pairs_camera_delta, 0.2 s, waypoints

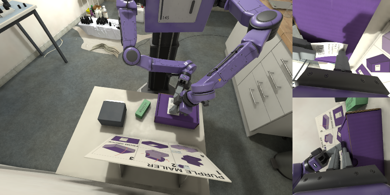R 156 2 704, -43 82 -37, 1 41 91, 12. L 131 67 667, -38 44 81, -18 82 -54, 0. Base. Camera 693, 2 -54 -84

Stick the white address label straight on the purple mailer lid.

R: position x=+8 y=-13 z=+9 rotation rx=+0.1 ry=+0.1 rz=+0.0 | L: position x=+0 y=+2 z=+3 rotation rx=+0.1 ry=+0.1 rz=+0.0 | base forward=+0 left=+0 turn_left=+0.0
